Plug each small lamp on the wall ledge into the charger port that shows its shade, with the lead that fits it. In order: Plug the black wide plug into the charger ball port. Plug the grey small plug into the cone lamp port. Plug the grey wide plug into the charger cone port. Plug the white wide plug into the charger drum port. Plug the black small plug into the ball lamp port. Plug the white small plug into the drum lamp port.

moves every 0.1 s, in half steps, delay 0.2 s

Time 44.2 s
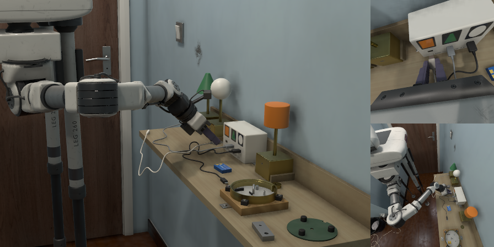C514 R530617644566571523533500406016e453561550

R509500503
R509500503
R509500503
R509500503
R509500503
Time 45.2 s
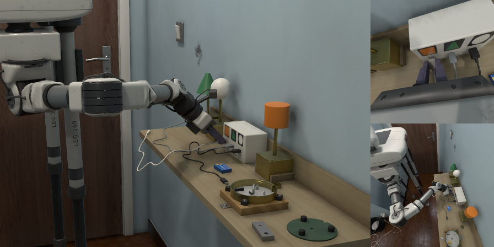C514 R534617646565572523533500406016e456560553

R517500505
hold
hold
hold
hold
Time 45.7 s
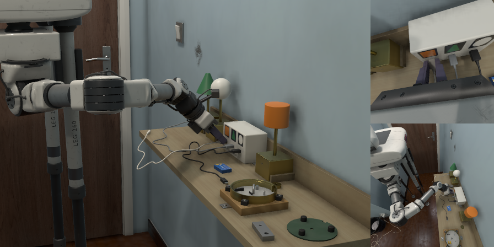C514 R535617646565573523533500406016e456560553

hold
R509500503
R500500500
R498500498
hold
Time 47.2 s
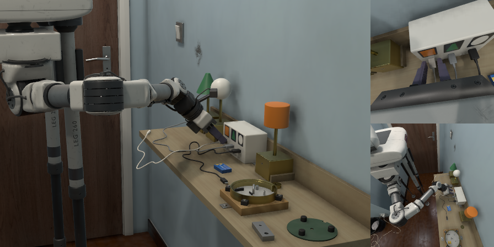C514 R533615645567572521530500405026e456560552

R484470460498538500500
R490484451498540500500e496474503
R497496444500538500500
R501502439500538500500
R503504439500540502500
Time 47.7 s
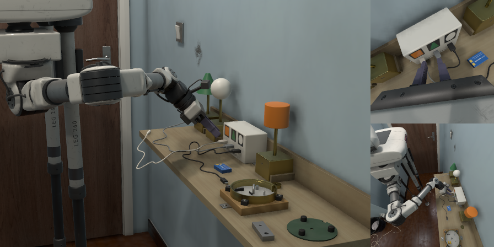C514 R530609635570571499498500400026e454554553

R501504441498540500497
R501504441498538500500
R499504441500538500500
R499504441500538500500
R499504443500540500500
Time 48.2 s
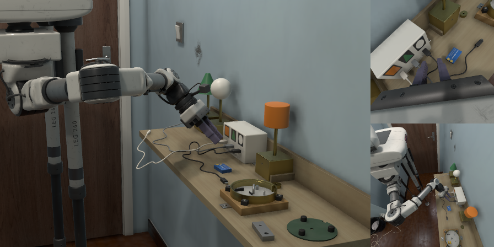C514 R530609619565571475464500407026e454554552

R499504443498540500500
R497504444498538500500
R497504442500538500500
R497504442500538500500
R497504442500540500500
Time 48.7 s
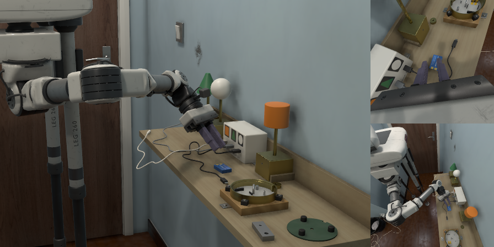C514 R529610604553571454434500425023e455554553

R497506442500540500500
R496510446500538500500e503492506
R496516450500536500500e504474514
R500520458498534500500e511484517
R501522467498530502500e512504510
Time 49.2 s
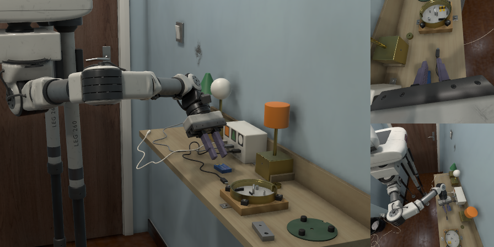C514 R528613589534571438412500452023e455553554

R501522480500522502500e512506510
R500516488500514500500e507496509
Re503494506
R500502500
hold
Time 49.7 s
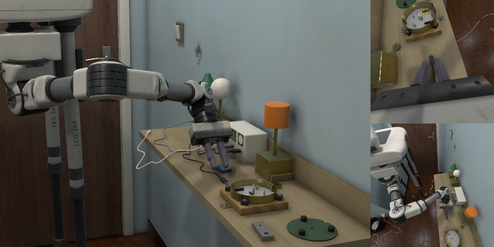C514 R528617584523570433405500468023e458553557

hold
hold
R505508491
R510518484
R513528480
R511532480
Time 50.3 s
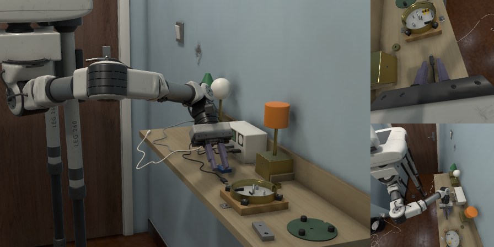C514 R529619583523571433405500468023e458554556

R506528487
R503518495
R502508500
R502506500502500500497
R502506500502500500497
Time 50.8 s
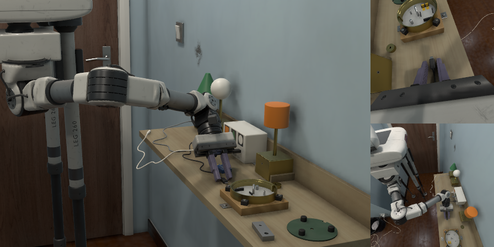C514 R530624580523570433405500468023e458556556

hold
R502506500500500500480
hold
hold
hold
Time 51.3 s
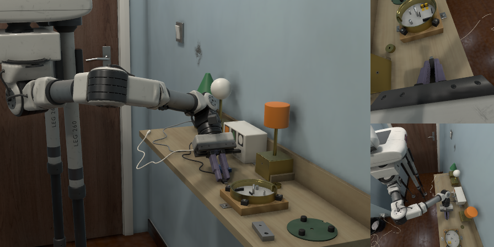C514 R530624580522570432405499468012e458557556

hold
R504492499502494500500
R504474501502488500500
R504442501500478498500
R505420503500470498500
R503412510500466500500
R501418518500464500500
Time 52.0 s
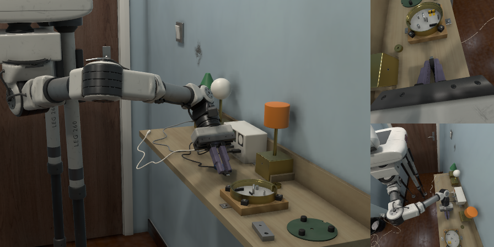C514 R531613580532570437411500455012e453550553

R496434537500464500500e468484479
R490454554500464500500e483506482
R485480577500464500500
R480498592500462500500
R478508605500462500500
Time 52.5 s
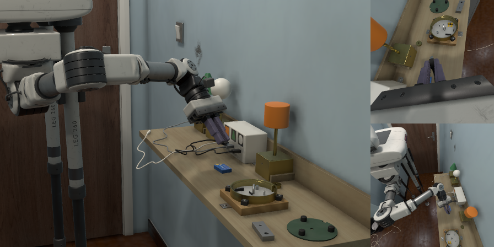C514 R530599591550571451430500429012e446545549

R476512605500464500500
R476514607500464500500
R474514605500462500500
R474514607502462500500
R474514605502462500500
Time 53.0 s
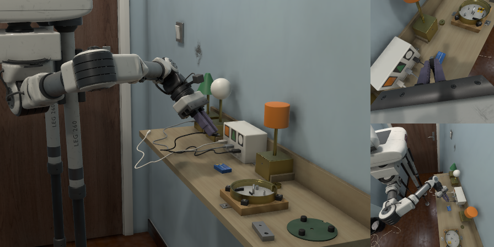C514 R524602619564571470458499409012e452546554

R474514605500464500500
R474514605500464500500e534504539
R472514607500462500500e535504541
R472514607500462500500e535506543
R472514607502464500500
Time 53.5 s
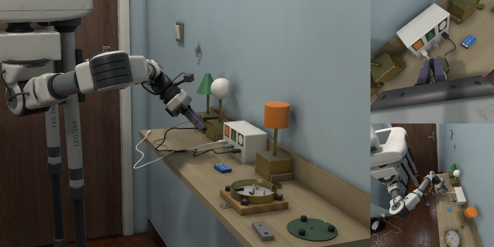C514 R517605647571570492490499401012e461548564

R474514605502464500500
R486518595500464500500
R500526579500466500500
R516530554502474500500
R525528533502480500500
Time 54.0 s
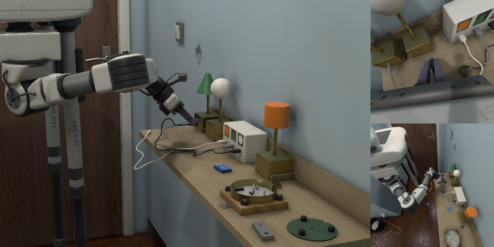C514 R513610673569571515522499402012e470552575

R527524516500486500500
R522518509500490500500
hold
hold
R500500500
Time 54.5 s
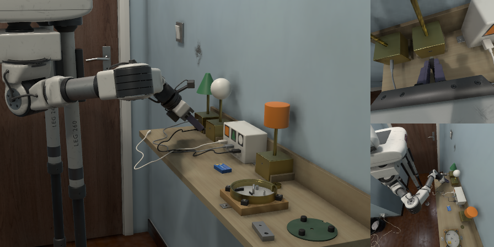C514 R518616678567571523533500406012e471557575

hold
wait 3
R506498501500498500500
R510498502e498490500
R510498502e498490502
R509500503e500496502
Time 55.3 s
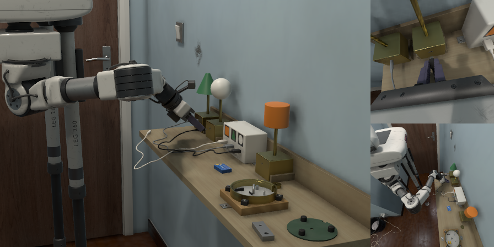C514 R519615678567571524534500406012e471556576

R509498503e502504502
R509500503e502502502
R507500505
R509500505
R511500504
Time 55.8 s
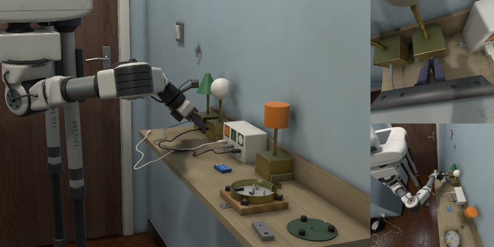C514 R521615678567571524534500406012e472556576

R513500504
R517500505
R519500505
R515500504
hold
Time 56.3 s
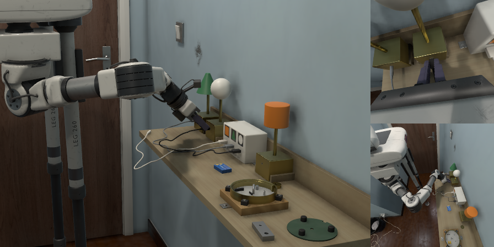C514 R523615679566571524534500406012e472556578

hold
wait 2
R506500501
R500500498
R498500498
hold
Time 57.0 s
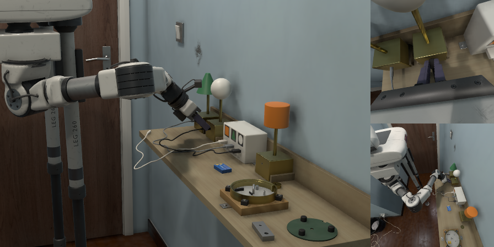C514 R523615679566571524534500406012e472556577

hold
R498500498500498500510
hold
hold
hold
hold
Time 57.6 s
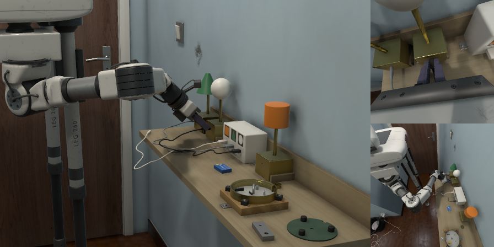C514 R523615679567570525535500406014e472557577

hold
R496492499500498500500
R488478498500492500500
R471466498500484500500
R451460499498472502500
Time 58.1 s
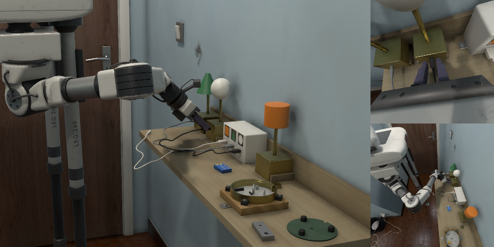C514 R522613679566571526537500407022e471555575

R436468506498464502500
R429488513498462500500e477486467
R426504517498462500497e482492476
R424510520498462502497e486500478
R422510520500462502500e487502482
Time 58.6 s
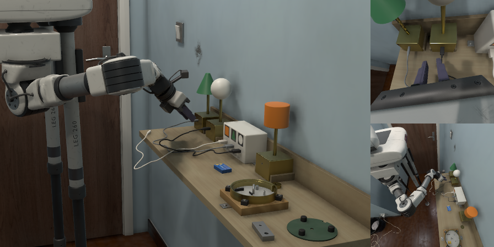C514 R506608681555572543562499422022e465551567

R422510520500460502500
R424510520498460502500
R424510520498462502500
R424512520498462500500
R426514519498462500500
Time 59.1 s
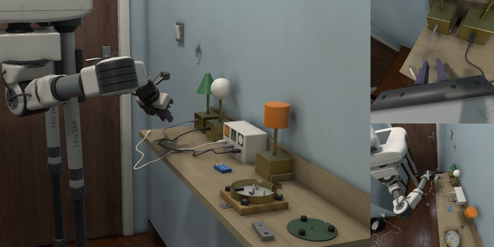C514 R486611686536573558585499448019e462551564

R438520520498464502500e505498505
R457526521500466502500e509504509
R476526518500474502500e510504515
R490522514500484500500e510506513
R497516509500490500500e507506509
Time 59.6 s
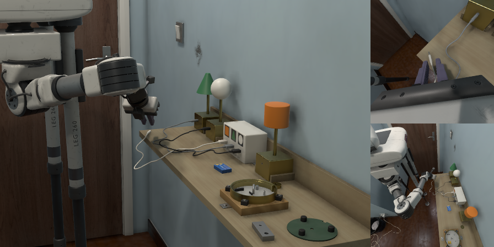C514 R472616692516574565597500476019e464552565

Re504508501
hold
R500500500
hold
hold
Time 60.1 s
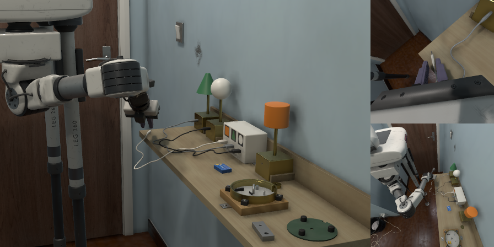C514 R472618693513574566598500481019e465553566

R502510510498502500500
R505518517
R506526523500502500500
R505530519
R502526514500502500500
R503518506
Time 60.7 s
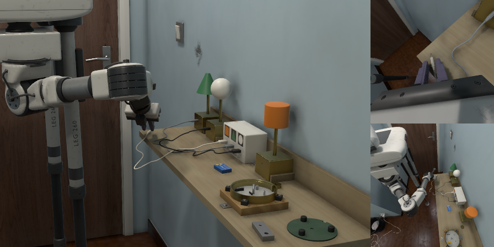C514 R473623697514574565598500479019e469557571

hold
hold
R500508500500500502481
hold
hold
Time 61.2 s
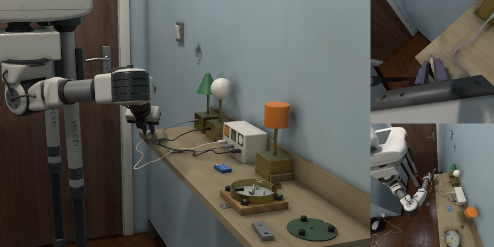C514 R473625698515574566598500479019e470559571

hold
hold
hold
hold
hold
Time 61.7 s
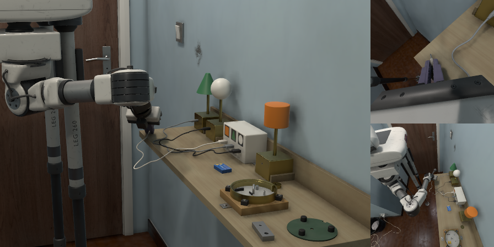C514 R474625697515574566598499478007e470559571

R494492501498502502500
R494472501498508502500e497476505
R500442502500514500500e492458503
R504420497500518500500
R512412484500522500500
R521420468498526500500
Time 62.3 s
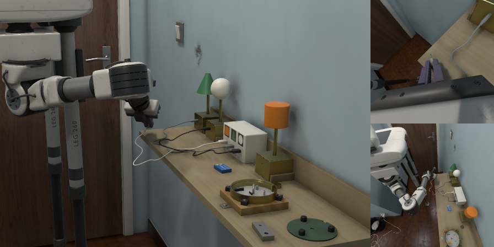C514 R473614698520574564595500470007e468552572

R538446442500526500500
R551472421500522500500
R559492408500520500500
R558502406500520500500e436506427
R558508404500518500500e433508431
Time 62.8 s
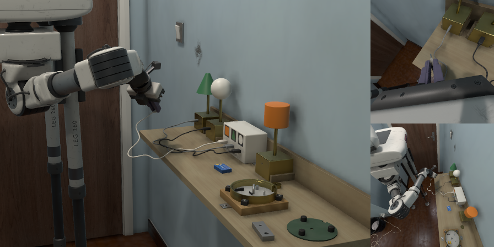C514 R483602681533574558587500450007e456546558

R558508404500518500500
R560508404500518500500
R558508404500518498500
R558506404500520500500
R558506404500520500500
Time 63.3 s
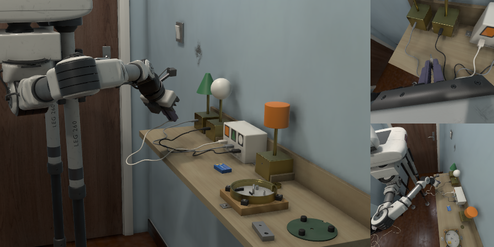C514 R498604656542574552578500437007e439550542

R560506404498518500500
R560508404498518500500e458508476
R560508404500518500500e460510478
R558506404500520498500
R558506402500520498500
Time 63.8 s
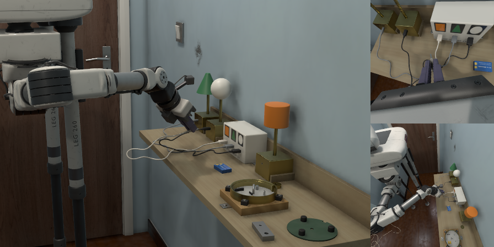C514 R513605631550574544566500425007e427553535

R558506402500518500500
R558508402500518500500
R558508404500518500500
R558506402498520500500
R558506406498520500500
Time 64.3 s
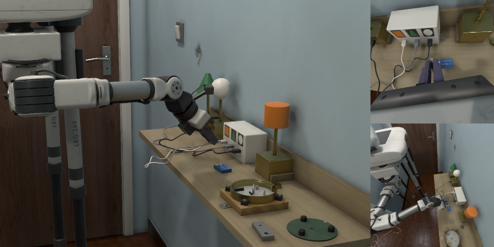C514 R528607605557574536553501415007e421558531

R561512420500518498500
R559520438500518498500
R553526466500516500500
R545526489500514500500
R533524503500510500500
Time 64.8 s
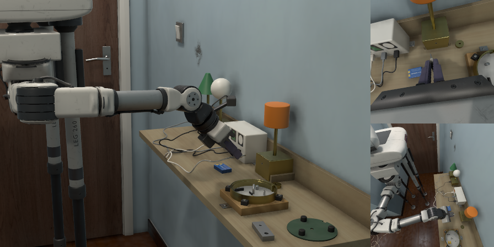C514 R543611586562574526539500408007e425561532

R523516507500506500500
R513508504500504500500
hold
R500500500
hold
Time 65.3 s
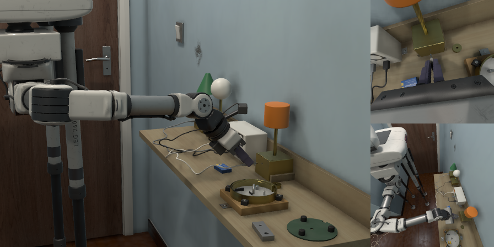C514 R548615587563574522533500406007e430562534

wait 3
R504504501
R508506501
R510506502
R509502503
R507500503
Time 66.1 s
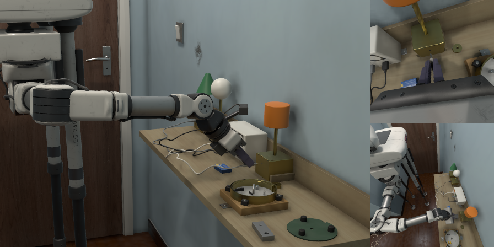C514 R549616587563574522533500406007e432562535

R507500503
R509500503
R510500502
R511500504
R515500506
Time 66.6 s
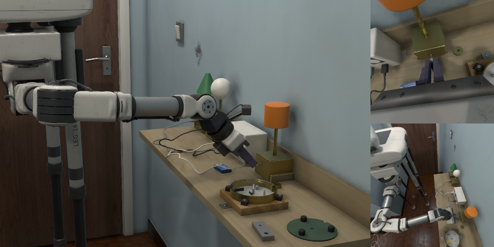C514 R551616588563574522533500406007e433563536

R517502505
R515502506
R517502505
R519502505
R515502504500500498500
